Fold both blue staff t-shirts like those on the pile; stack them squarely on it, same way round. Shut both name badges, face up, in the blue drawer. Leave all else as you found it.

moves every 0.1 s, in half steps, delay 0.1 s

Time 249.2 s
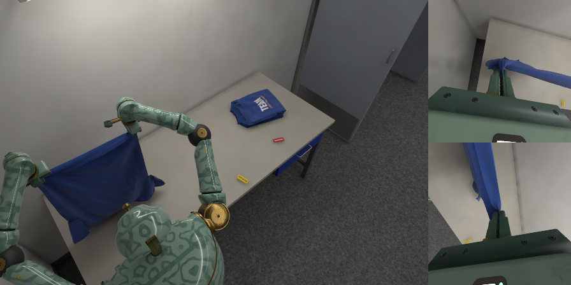C550 R401726461473591532441458569002e481705431 L325726397473591532577500564005e339712317

R495436506508502507500e490472478 L496434505508500507500
R496436505509500508500 L496436505508500507500
R497436503509500508500 L497436503509498508500
R499438502509500508500 L499436502509500508500
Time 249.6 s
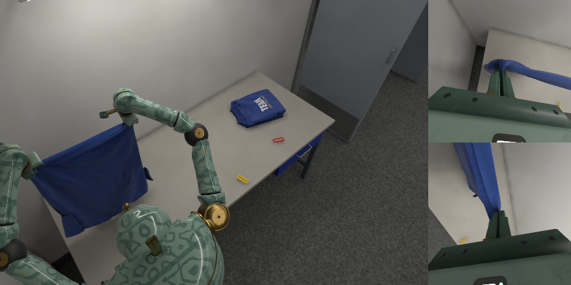C550 R400712463468587537444451566002e479700427 L324712398469587537577500564005e344706320

R499436502509500508500 L499436502509500508500
R500442500509500505500 L499442502508500507500
R500464500 L500462500506500505500
R500486500
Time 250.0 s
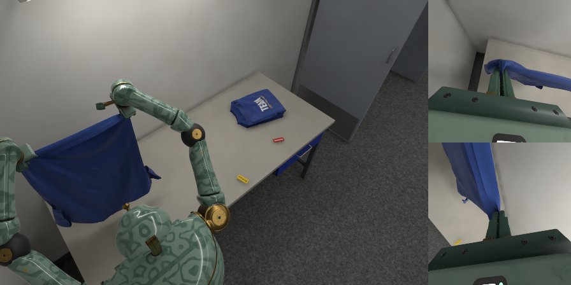C550 R400700463464583542446445564002e476696423 L323700399465584542577500564005e349701321

R500498500502500501500
hold
hold
hold
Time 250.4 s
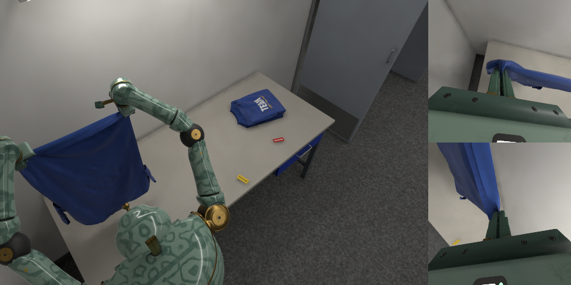C550 R399700463464583543446444563002e476696423 L323699399464583543577500564005e349701321

hold
L500498497
R501498498
L503498497
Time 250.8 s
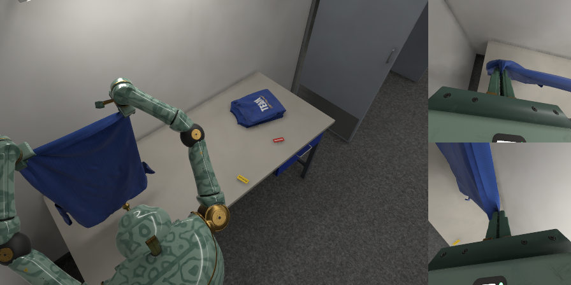C550 R399699463464583543446444563002e476696423 L323699399464583543577500564005e349701321

hold
hold
hold
hold
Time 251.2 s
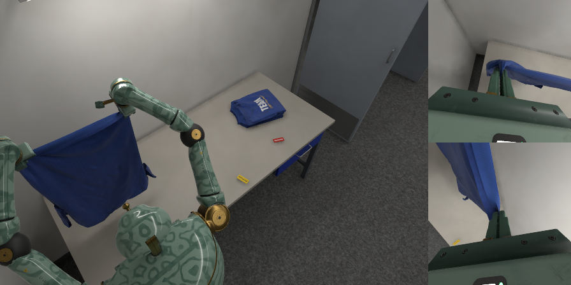C550 R400699463464583543446444563002e476696423 L324699398464583543577500564005e349701321

E500497
E500481
E500452
E500420
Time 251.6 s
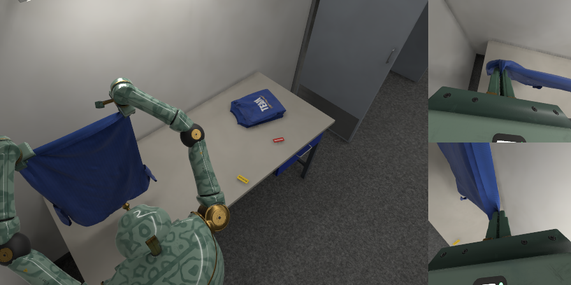C550 R400699463464583543446444563002e476696423 L324699398464583543577500564005e349701321

E500401
E500402
E500424
hold
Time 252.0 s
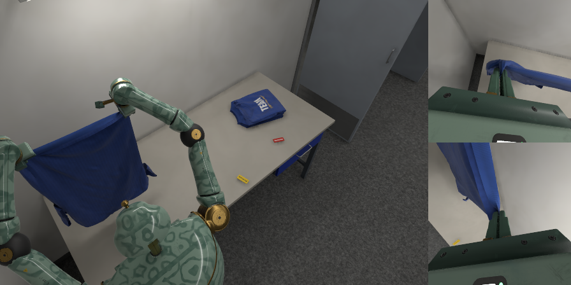C550 R400699463464583543446444563002e476696423 L324699399464583543577500564005e349701321

hold
hold
hold
hold
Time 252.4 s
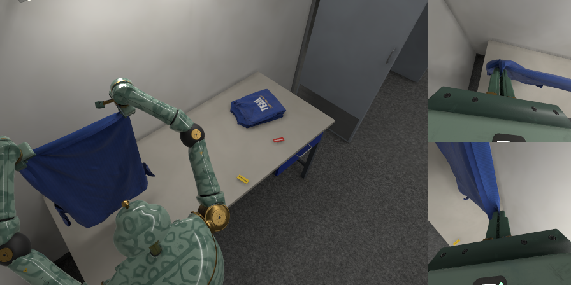C550 R400699463464583543446444563002e476696423 L324699399464583543577500564005e349701321

hold
hold
hold
hold
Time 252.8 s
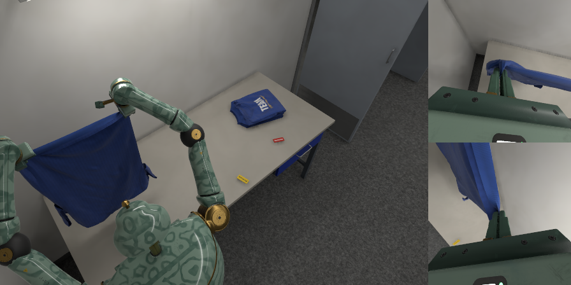C550 R400699463464583543446444563002e476696423 L324699399464583543577500564005e349701321

hold
hold
hold
hold
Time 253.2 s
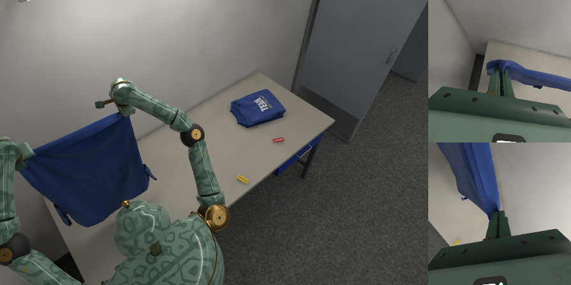C550 R400699463464583543446444563002e476696423 L324699399464583543577500564005e349701321

hold
hold
hold
hold
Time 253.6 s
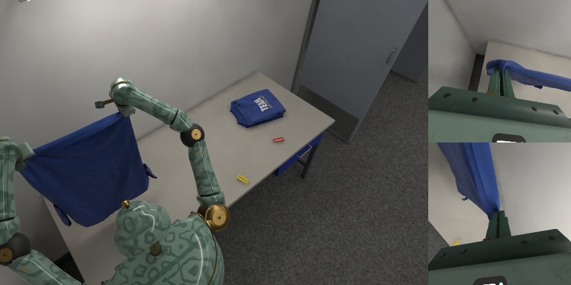C550 R400699463464583543446444563002e476696423 L324699399464583543577500564005e349701321

hold
hold
hold
hold
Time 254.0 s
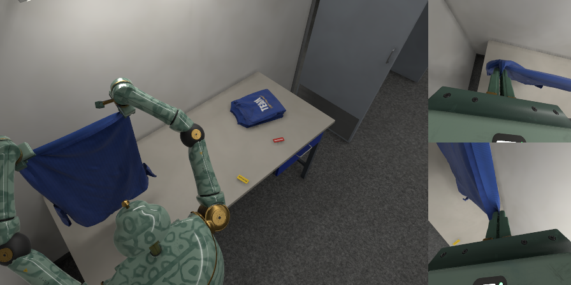C550 R400699463464583543446444563002e476696423 L324699399464583543577500564005e349701321

B500502497
B498507485
B497515468
B496523452
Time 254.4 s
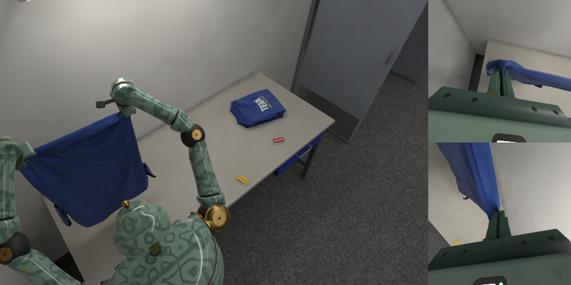C550 R403700463465583544448444565002e479696420 L325699401466583544579500562005e347701323

B495528441
L498498496 B494531435
B495531435
B495528441
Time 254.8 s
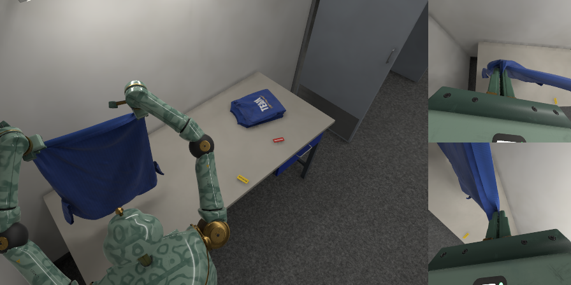C550 R421699460474583549461444573002e489696404 L333699413474583549589500546005e341701334

B496523452
B497516466
B498508483
hold
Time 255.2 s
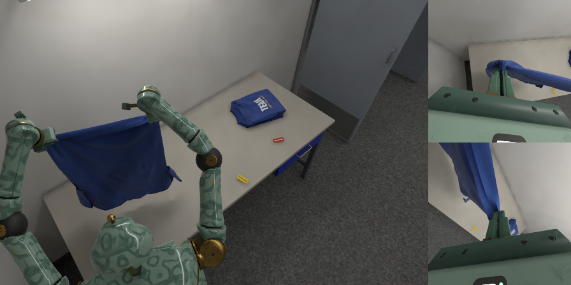C550 R433699456480583552470444577002e493696394 L340699421481583552594500535005e338701340

hold
hold
hold
hold
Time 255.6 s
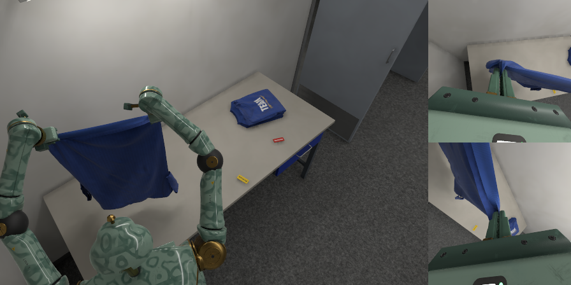C550 R434699457480583552470444577002e493696394 L341699422481583552594500535005e338701340

hold
hold
hold
hold
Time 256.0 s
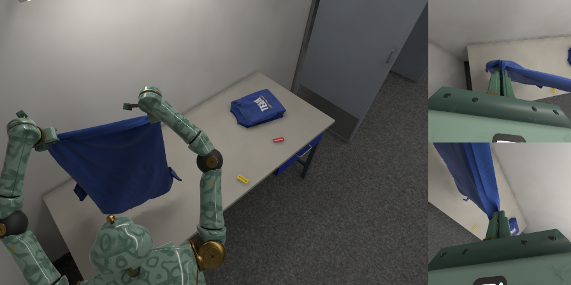C550 R434699457480583552470444577002e493696394 L341699421481583552594500535005e338701340

hold
hold
hold
hold
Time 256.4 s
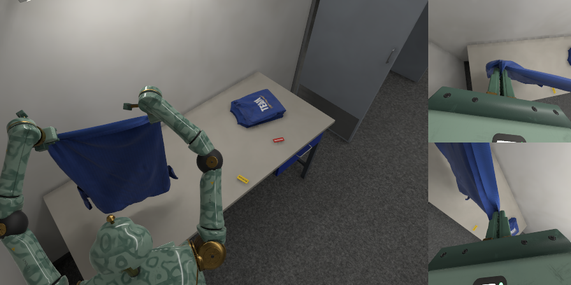C550 R434699457480583552470444577002e493696394 L341699421481583552594500535005e338701340

hold
hold
hold
hold
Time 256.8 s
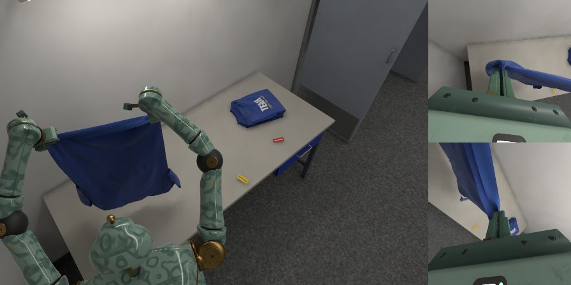C550 R434699457480583552470444577002e493696394 L341699421481583552594500535005e338701340

hold
hold
hold
hold
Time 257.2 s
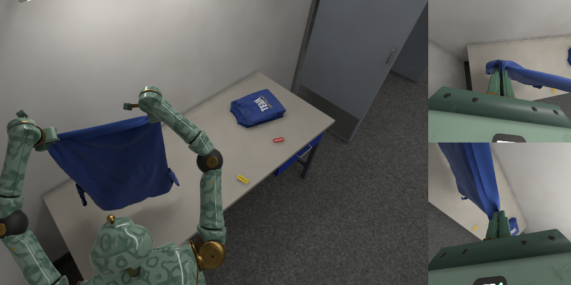C550 R434699457480583552470444577002e493696394 L341699421481583552594500535005e338701340

hold
hold
hold
hold
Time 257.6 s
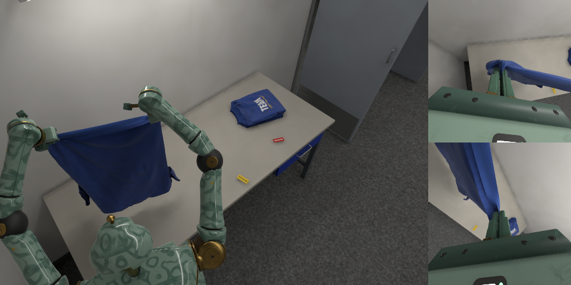C550 R434699457480583552470444577002e493696394 L341699421481583552594500535005e338701340

hold
hold
hold
hold
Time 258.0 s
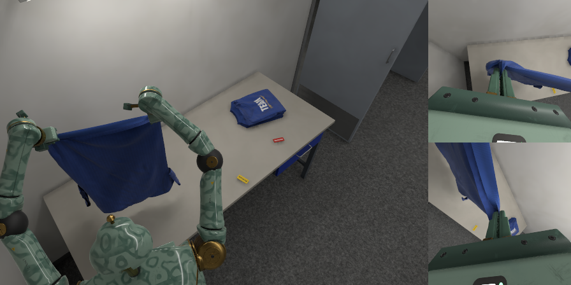C550 R434699457480583552470444577002e493696394 L341699421481583552594500535005e338701340

hold
hold
hold
hold
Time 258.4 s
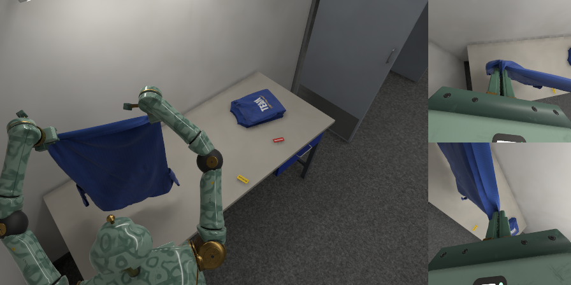C550 R434699457480583552470444577002e493696394 L341699421481583552594500535005e338701340

hold
hold
R479500477494506509500 L473498504501506509500
R458500453488510515500 L444498512500512517500
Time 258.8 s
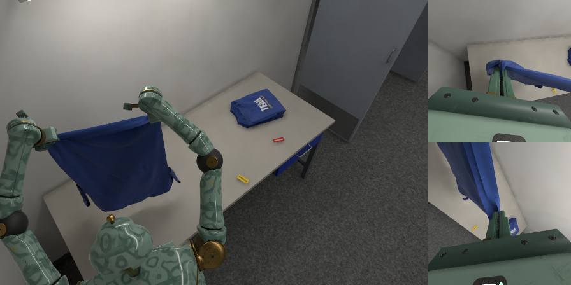C550 R433699456480583552471444578002e493695393 L340699422480583552594501534005e338702340

R449498443485512516500 L430500513498516521500
R449498445486512518500 L430502513499516523500
R450500446486512518500 L437500514501514524500
R455500446484512518500 L441498513499514523500
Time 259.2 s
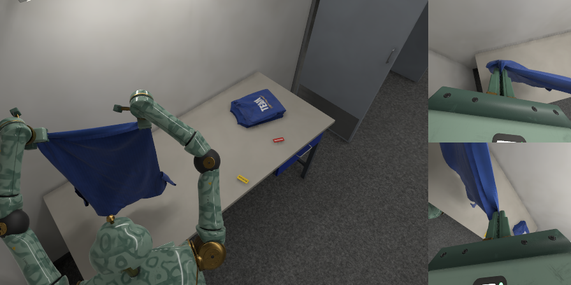C550 R422700445473585546486449585002e490693391 L325700425474580554596516523005e337704341

R456500444484512518500 L444498512500514522500
R454500443486512520500 L444500510500514522500
R453500445486512520500 L445500508499514523500
R455500446484512518500 L451500509499516523500
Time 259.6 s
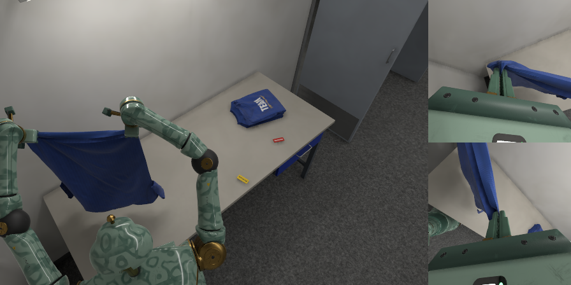C550 R412700433465585539500458591002e488691389 L313700428467576557594531513005e336706342

R457500444484512518500 L456500508500516522500
R456502444486512518500e495486485 L457500506500514522500
R456500444486512518500 L459500505500514522500
R457500444486512518500 L464500503500514522500
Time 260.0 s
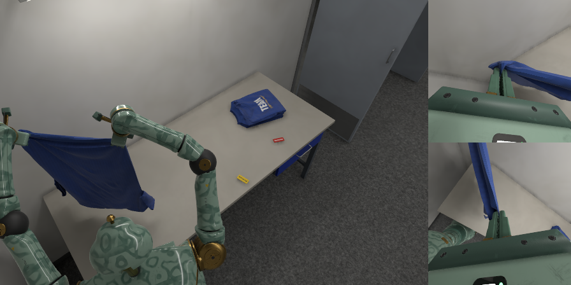C550 R402700421457584534514469594002e487689387 L303700430462570560589546502005e334708341

R457500444486512518500 L469500503500516522500
R457502444484510518500 L471500502500516522500
R458502443483508517500 L474500500497512518500
R458500443481506514500 L477502499492510514500
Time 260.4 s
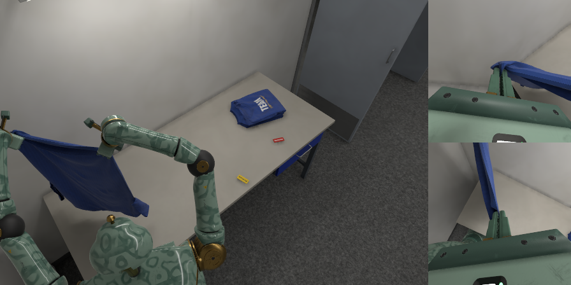C550 R392701410449581528525482595002e485687385 L296701430458564564580559493005e330711340

R461500441480506512500e478504502 L480502501490510513500
R463502442480506512500 L480500501492510514500
R463504442480504513500 L482500502493508512500
R461502440480504513500 L483502500491508512500
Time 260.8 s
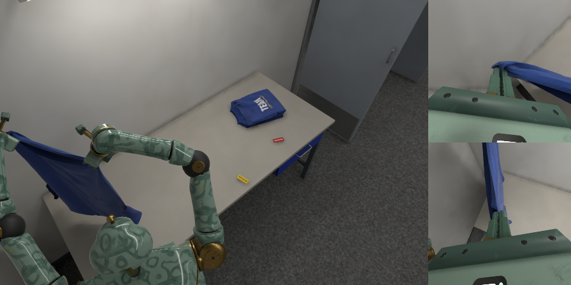C550 R383701397443580519530499595002e481687385 L291701431457564563573566483005e332710341

R463502440480506512500e480506503 L486502499490510513500
R464502439480506512500e479510505 L486502499492510514500
R463504440480504513500e482506502 L486502499493510512500
R462504444480504513500 L486502497491510512500
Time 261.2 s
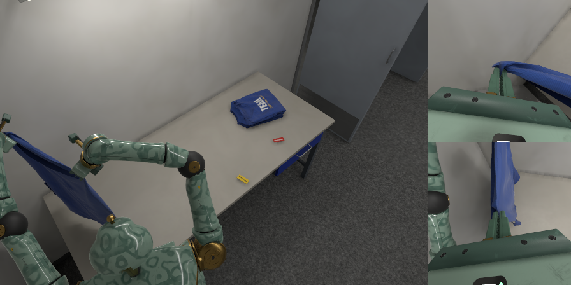C550 R375702384436576510534516593002e476688385 L288702431455564562565571473005e333710342

R462502444480504512500 L490500494491510512500
R461502446482506512500 L490502492493508512500
R456504444483504510500 L489504489492506510500
R450504442484500509500 L486504486493506508500
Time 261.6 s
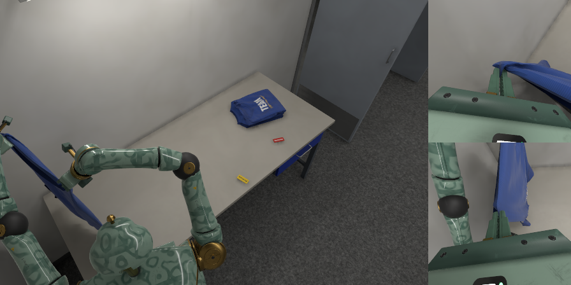C550 R366703372430571502535532588002e471688383 L285703430454564561556575465005e332710341

R446504440484500509500 L486504486493506508500
R445502437484500509500 L487504484493506508500
R446504436484500509500e456500474 L488504482491506505500
R448504441484500509500 L488504482491506505500
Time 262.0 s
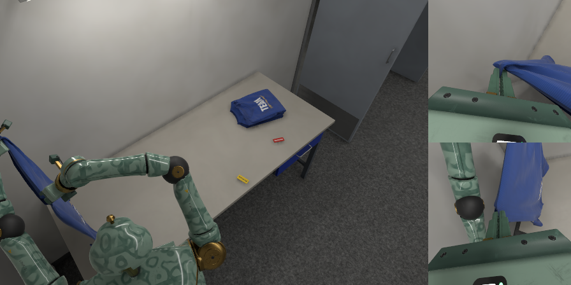C550 R354704360426567493533545583002e461689378 L282704427453565560551575458005e329711339

R454504447484500507500 L491504484493506506500
R459506456484500507500 L493508486493506506500
R470508467484500509500 L493510491493506506500
R485510479484502507500 L498510495493506506500
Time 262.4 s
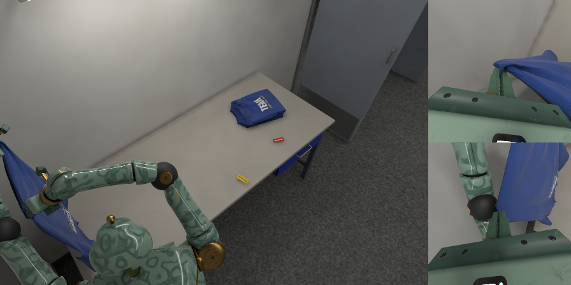C550 R344706349423562486531556577002e454691375 L280706424453566558546575452005e326713337

R498516495490504498500 L506514500495506502500
R509522506498506488500 L513522505
R517532511501506486500 L517532511499502497500
R524540516502508484500 L521540517500502496500e488518497
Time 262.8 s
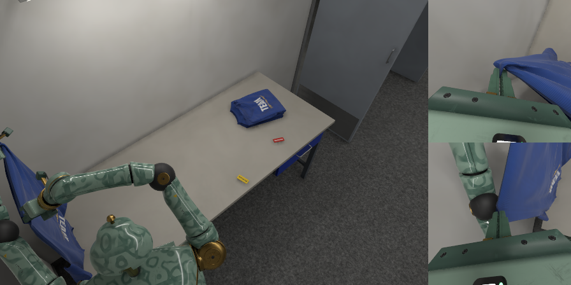C550 R344710348424564485535559573002e454691375 L281710424454567557543574448005e324716337

R528544522502508484500 L528542522500504496500
R532542523502508484500 L530542523498504495500
R530540523503506482500e507508516 L528540522498504495500
R530540523503506482500 L530540523500504496500
